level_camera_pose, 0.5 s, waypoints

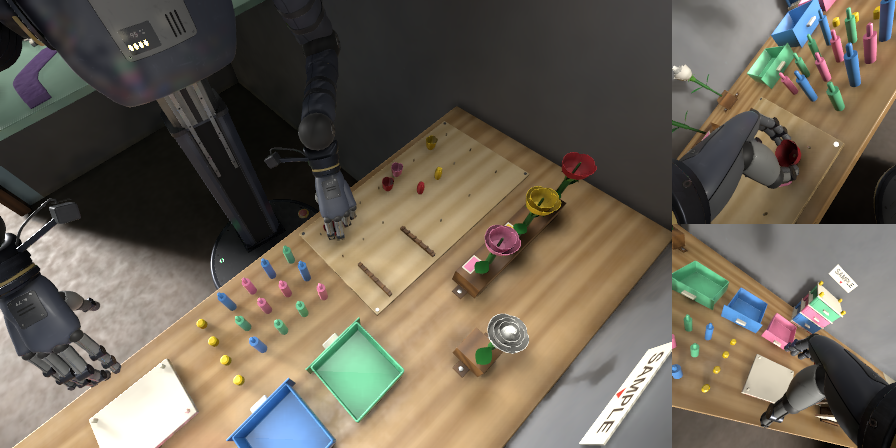R -418 528 138, 0 100 0, 54 0 -84, 96, tips 15 -12 123, 21 106 124, 4 106 125, -13 107 122, -28 104 102. L -78 711 426, 0 100 0, -26 0 97, 36, tips 15 -19 125, 23 -71 126, 7 -70 125, -10 -40 66, -21 -39 59. Base. Camera 742, -8 85 52, 100 10 0
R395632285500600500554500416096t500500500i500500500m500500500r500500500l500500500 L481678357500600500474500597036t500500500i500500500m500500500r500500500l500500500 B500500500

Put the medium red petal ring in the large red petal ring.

L481672357500600500474500597019t501486497i499506499m499507498r500500495l500500495
